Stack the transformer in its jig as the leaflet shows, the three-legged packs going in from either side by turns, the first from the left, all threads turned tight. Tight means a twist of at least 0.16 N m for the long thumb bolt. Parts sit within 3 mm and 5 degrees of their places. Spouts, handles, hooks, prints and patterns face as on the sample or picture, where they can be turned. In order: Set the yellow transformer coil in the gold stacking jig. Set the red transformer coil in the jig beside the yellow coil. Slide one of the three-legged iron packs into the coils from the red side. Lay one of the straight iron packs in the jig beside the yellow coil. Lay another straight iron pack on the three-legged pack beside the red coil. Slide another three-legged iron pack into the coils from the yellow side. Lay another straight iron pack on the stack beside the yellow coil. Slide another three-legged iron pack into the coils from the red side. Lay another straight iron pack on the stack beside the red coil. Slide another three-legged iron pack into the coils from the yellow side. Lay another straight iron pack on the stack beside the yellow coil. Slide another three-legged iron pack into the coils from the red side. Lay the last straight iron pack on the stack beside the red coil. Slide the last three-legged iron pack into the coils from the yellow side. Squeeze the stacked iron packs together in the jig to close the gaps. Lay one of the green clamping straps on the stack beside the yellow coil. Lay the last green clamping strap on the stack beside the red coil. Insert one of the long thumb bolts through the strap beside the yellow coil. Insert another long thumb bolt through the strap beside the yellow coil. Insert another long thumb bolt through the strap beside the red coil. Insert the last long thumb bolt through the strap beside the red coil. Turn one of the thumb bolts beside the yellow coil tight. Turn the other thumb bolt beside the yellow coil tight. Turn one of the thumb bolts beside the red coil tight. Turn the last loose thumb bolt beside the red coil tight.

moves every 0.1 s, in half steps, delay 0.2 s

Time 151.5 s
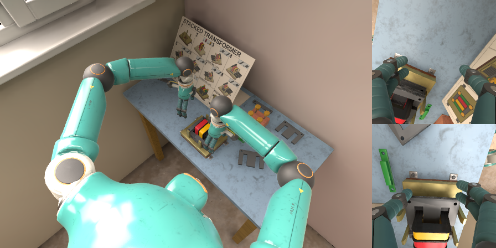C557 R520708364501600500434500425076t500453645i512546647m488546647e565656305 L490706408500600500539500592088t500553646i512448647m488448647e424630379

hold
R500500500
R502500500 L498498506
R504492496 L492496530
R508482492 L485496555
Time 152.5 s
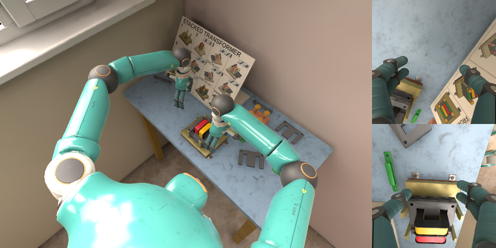C557 R525704360501600500434501425077t500452645i512546647m488547646e573655300 L486706422499600499539501592088t500553646i512448647m488448647e428633379

R570502430
R570506432e560510425
R568508434
R559510443
R545508456
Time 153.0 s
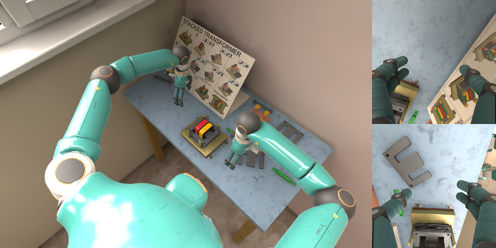C557 R544705341501600501434501425077t500452645i512546647m488547646e591657281 L486706423500600500539500592088t500553646i512448647m488448647e428633378

R525504477
hold
R500500500
hold
B501501501
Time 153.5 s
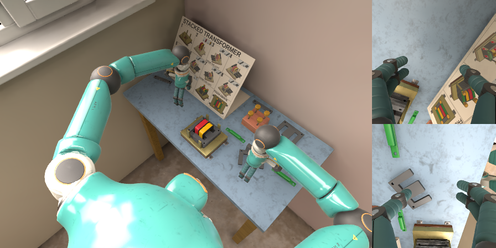C557 R552706333501600500434501425077t500452645i512546647m488547646e595657273 L486706423500600500539500592088t500553646i512448647m488448647e428633378

B507505507
B518513519
B528522531
B535527538
B536528538
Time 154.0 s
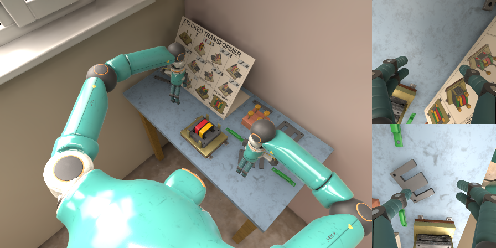C557 R548706341501600501437501422077t500452645i512546647m488547646e595656280 L480705428499600500536500593088t500553646i512448647m488448647e425633381

B531524533
B521516523
hold
hold
hold
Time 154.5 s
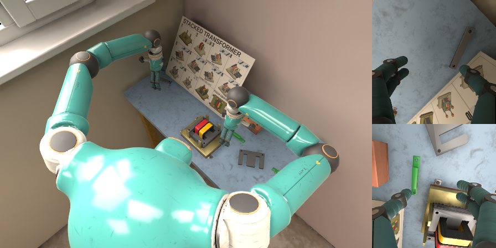C557 R535706371501600500446500416077t500452645i512546647m488547646e587656318 L456707450500600499524501597088t500553646i512448647m488448647e406633396

hold
hold
hold
hold
hold
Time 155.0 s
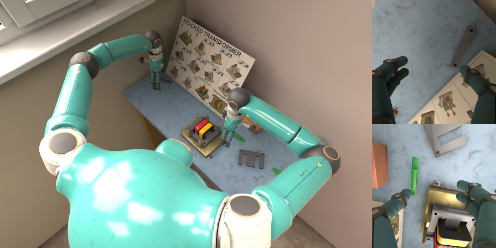C557 R535706370501600500446500416077t500452645i512546647m488547646e588657317 L457706448500600500525501597088t500553646i512448647m488448647e407633395

hold
hold
R518488505500512500500t500496500i500504500m500504500 L500502506500486500500t500501500i500499500m500499500
R538472508500524500500t500493500i500507500m500506500 L497504512500470500500
R557458513500536500500t500494500m500506500 L497508520500456500500
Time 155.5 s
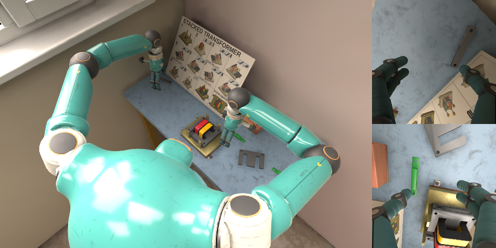C557 R537705370501600500443501418079t500452645i512547647m488547647e588656316 L457706449500600500521500598089t500554646i512448647m488448647e407633396

R569452516500544500500 L497512524500444500500
R561460516500542500500 L497512526500438500500
R549474515498534500500 L494510528500438500500
R543488516498532500500 L494512528500438500500
R541494520500534500500 L494512528500436500500
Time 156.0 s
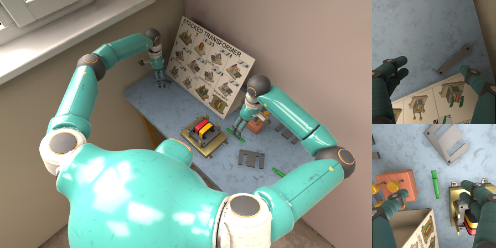C557 R552695374500600500418500442090t500446645i512553647m488553647e593650312 L456709455500600499470501595090t500554646i512447647m488447647e414636396

R541500524500534500500 L496512528500438500500
R538500528500534498500 L497510526500442500500
R534502528500534498500 L497508520500452502500
R532502530500534500500 L497506516502464502500
R532502536500536500500 L499502510502480500500
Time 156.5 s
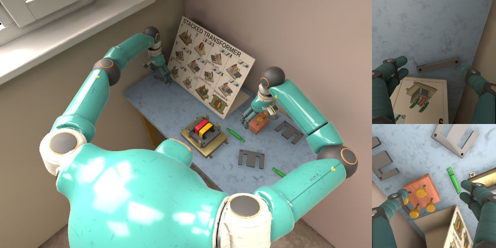C557 R563694380500600499404500472090t500446645i512553647m488553647e593648313 L454712462501600499424502565090t500554646i512447647m488447647e427641394

R532500540500540500500
R528500540502538500500
R524500539502534498500
R524502543500536498500
R521502551500540500500
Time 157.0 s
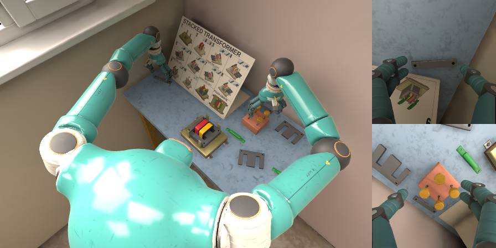C557 R571694390499600500400499506090t500446645i512553647m488553647e589648319 L454712463501600499419501558090t500554646i512447647m488447647e430643394

R517502551500538500500
R513502545502532498500
R510510541502528498500
R510522539502526500500
R505548544500528500500
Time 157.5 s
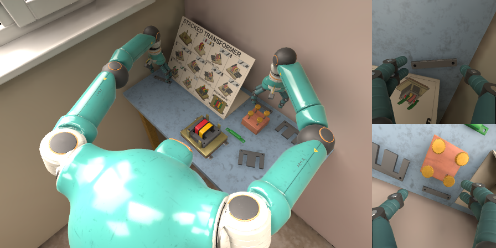C557 R576696403499600500408499538090t500446645i512553647m488553647e581646329 L454712463501600500419501558090t500554646i512447647m488447647e430642394

R503568546500528500500
R502570542502524498500
R504554534502520498500
R503530518
R500510506
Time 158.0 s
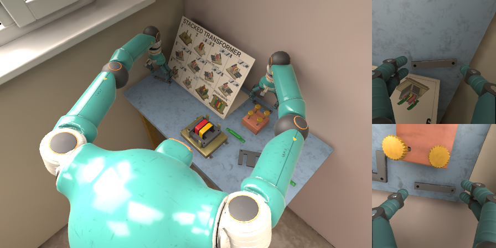C557 R577711414499600500419499559090t500446645i512553647m488553647e565648340 L454712463501600500419501558090t500554646i512447647m488447647e430642394

hold
hold
R500520498500502500500
R498536498
R496536498
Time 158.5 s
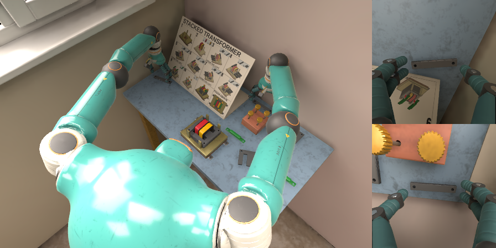C557 R577713414499600501420499560090t500446645i512553647m488553647e563649341 L454712463501600500419501558090t500554646i512447647m488447647e430642394

R498526500
hold
hold
hold
R500504500t500511500i500492500m500491500
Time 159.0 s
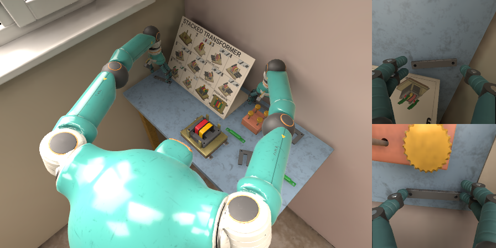C557 R576719414499600500420499561090t500446645i512553647m488553647e561651341 L454712463501600500419501558090t500554646i512447647m488447647e430642394

Rt500515500i500488500m500488500 L500500500
R500502500i500488500m500488500
Rt500509500i500488500m500487500
Rt500495500i500488500m500499500
Ri500488500
Rt500496500i500488500
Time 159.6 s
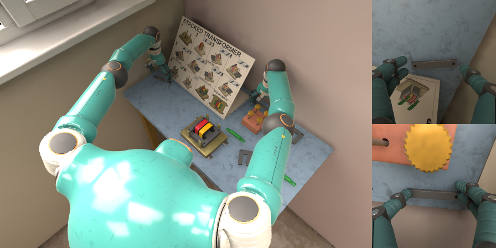C557 R576719414500600500420499561076t500452646i512541647m488549646e561651341 L454712463501600499419501558090t500554646i512447647m488447647e430642394

Ri500488500
Rt500508500i500496499m500494500
Rt500523498i500489496m500483499
Rt500536493i500482493m500472497
Rt500539491i500480492m500468495
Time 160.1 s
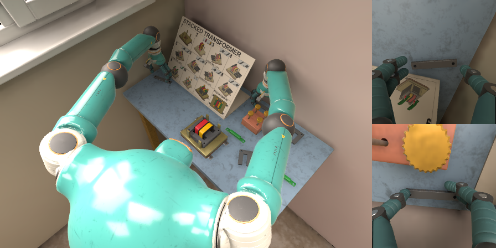C557 R576719414499600501420499561068t500451646i512525646m488547646e561651341 L454712463501600499419501558090t500554646i512447647m488447647e430642394

Ri500487495
Ri500495498
Rt500531492i500500501
hold
hold
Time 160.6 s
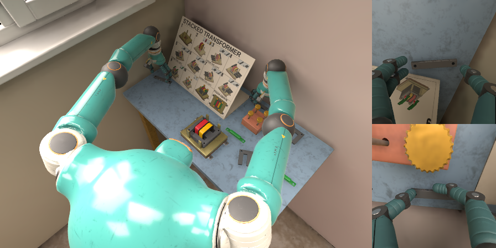C557 R577719414500600500420500561053t500461645i512506639m488557646e561651341 L454712463501600500419501558090t500554646i512447647m488447647e430642394

R500500500
R500496500
R500484500
R498466498
R495442490502494500500
R487422479500486500500
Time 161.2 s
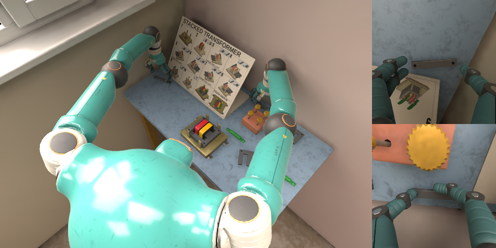C557 R576716414499600500420499561054t500462645i512507640m488557646e564650340 L454712463501600500419501558090t500554646i512447647m488447647e430642394

R482414467500478500500
R474416462500474502500
R474442460498474502500
R472468462498472500500
R466486458500468502500
